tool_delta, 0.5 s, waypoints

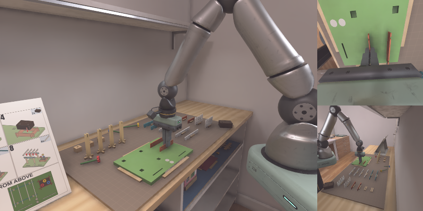R 34 361 709, 0 100 0, -78 0 63, 2. Base. Camera 1202, 0 27 96, 100 0 0

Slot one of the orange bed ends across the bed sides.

R500500498500500500520 B500500500
